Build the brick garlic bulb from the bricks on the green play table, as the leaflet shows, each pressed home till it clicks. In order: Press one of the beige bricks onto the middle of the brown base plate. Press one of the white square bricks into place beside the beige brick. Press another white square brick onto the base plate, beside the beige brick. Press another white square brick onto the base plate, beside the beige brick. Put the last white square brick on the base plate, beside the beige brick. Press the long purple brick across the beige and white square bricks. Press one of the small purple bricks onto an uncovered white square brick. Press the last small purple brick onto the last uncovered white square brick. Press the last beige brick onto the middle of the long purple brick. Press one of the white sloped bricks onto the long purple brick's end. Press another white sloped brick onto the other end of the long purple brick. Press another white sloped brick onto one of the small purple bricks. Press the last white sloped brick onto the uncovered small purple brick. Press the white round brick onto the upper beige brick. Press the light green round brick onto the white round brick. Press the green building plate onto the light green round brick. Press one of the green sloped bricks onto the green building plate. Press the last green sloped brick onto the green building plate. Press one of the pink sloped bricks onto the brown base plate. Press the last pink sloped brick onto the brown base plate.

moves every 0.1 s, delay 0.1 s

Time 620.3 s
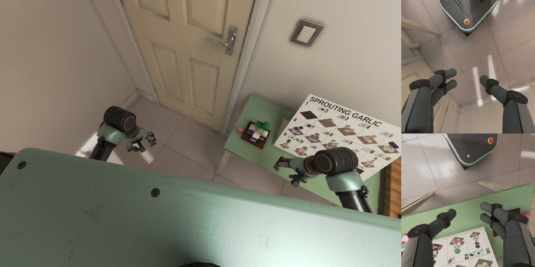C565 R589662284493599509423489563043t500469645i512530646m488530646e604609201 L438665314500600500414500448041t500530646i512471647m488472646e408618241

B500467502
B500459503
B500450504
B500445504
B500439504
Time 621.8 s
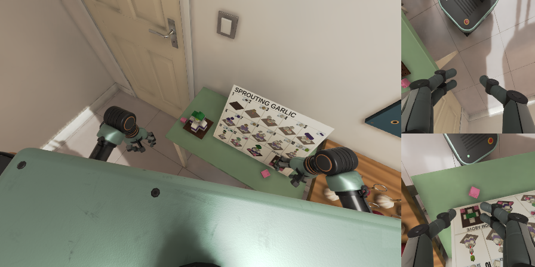C565 R589663285493599509423489563043t500469645i512530646m488530646e603610201 L438665314500600500414500448041t500530646i512471647m488472646e407618242

B500466502
B500475501
B500484501
hold
hold
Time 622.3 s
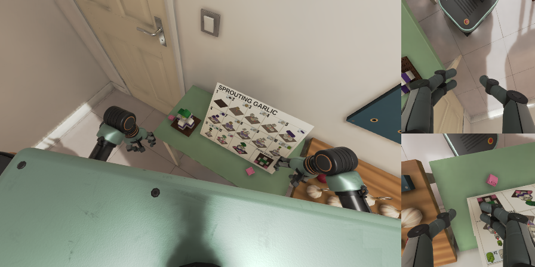C565 R588663285493599509423489563043t500469645i512530646m488530646e602610201 L437665314500600500414500448041t500530646i512471647m488472646e406618242

hold
R512498501501498501500 B500499500
R528498503502496502500
R542498505503494503500
R547498508504494504500
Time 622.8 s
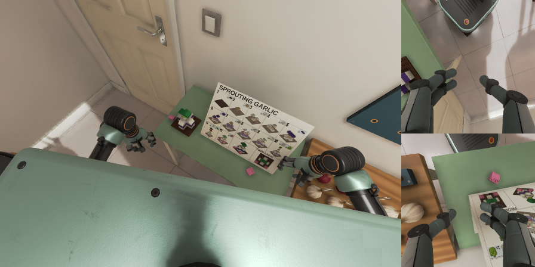C565 R595662285492599510422488561043t500469645i512530646m488530646e614602201 L438665314500600500414500448041t500530646i512471647m488472646e409618241

R549499515506493505500
R550502524507493505500
R544508535508494506500
R535515544509494507500
R519518550510495507500
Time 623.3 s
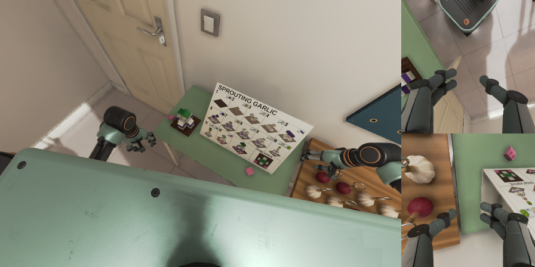C565 R620663296481596518417474549043t500469645i512530646m488530646e628587209 L438665314500600500414500448041t500530646i512471647m488472646e408618242

R505519555511496507500
R491518555511496507500
R481516554512497508500
R473513551512498508500
R468512549513499509500
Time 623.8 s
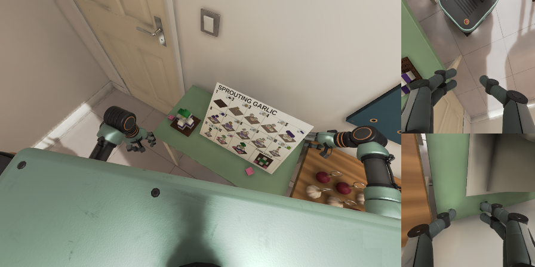C565 R621673325464587534419453535043t500469645i512530646m488530646e611609232 L438665314500600500414500448041t500530646i512471647m488472646e407618241

R466510544513500509500
R466508537511502509500
R470506529509503508500
R475504521507502506500
R485502511505501503500
